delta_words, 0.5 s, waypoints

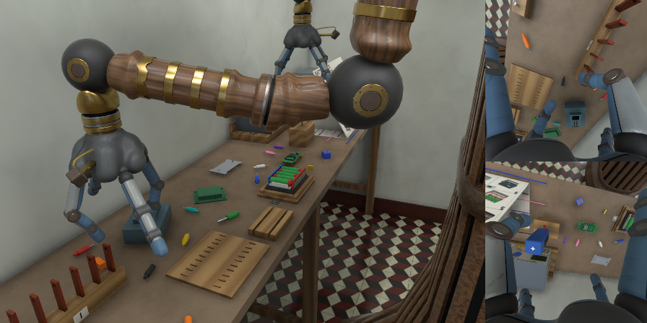R 195 244 1311, 0 100 0, -88 0 -47, 175, tips 0 -96 179, 146 0 158, 0 98 179, -142 0 161. L -239 355 586, 0 100 1, -76 0 -65, 71, tips 0 45 179, 146 0 158, 0 -45 179, -144 0 160. Base. Camera 513, -2 39 92, 100 5 0

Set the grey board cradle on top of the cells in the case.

R left 43 down 14 near 22 cw 5 close 31t500512500i500500500m500478500r497500497 L right 0 open 1t500500500i500500500m500499500r497500497 B500500500
